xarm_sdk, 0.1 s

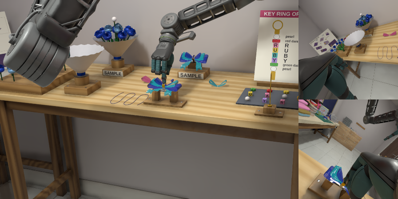R 359 -196 888, -7 20 -98, -33 92 22, 0, tips 21 44 80, 17 49 125, 6 43 75, -10 40 66. L 440 159 1064, 0 0 -100, -91 42 0, 96, tips 15 12 123, 21 -106 124, 4 -106 125, -13 -107 122. Base. Camera -611 885 1348, 65 -67 -34, -73 -68 -6
right.set_servo_cartesian([358.7, -196.2, 887.7, 167.6, 0.1, -160.5])
right.set_gripper_position(0)
right.move_thumb(21.0, 44.0, 80.2)
right.move_index(17.0, 49.3, 124.8)
right.move_middle(6.0, 43.1, 74.7)
right.move_ring(-9.7, 40.2, 65.9)
left.set_servo_cartesian([440.2, 158.9, 1063.7, -179.9, -0.3, -115.0])
left.set_gripper_position(850)
left.move_thumb(15.1, 12.0, 123.1)
left.move_index(21.1, -105.6, 124.2)
left.move_middle(4.0, -106.2, 125.3)
left.move_ring(-12.5, -106.9, 121.6)
base.move(0.0, 0.0, 0.0)

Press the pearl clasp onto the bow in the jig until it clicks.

right.set_servo_cartesian([359.7, -198.1, 879.7, 168.3, 0.3, -160.7])
right.move_thumb(21.6, 44.0, 80.7)
right.move_index(16.9, 48.8, 125.4)
right.move_middle(6.0, 43.1, 74.6)
right.move_ring(-9.6, 40.1, 66.6)
left.set_servo_cartesian([440.3, 159.3, 1064.1, -179.9, -0.3, -115.0])
left.move_thumb(15.0, 12.0, 123.1)
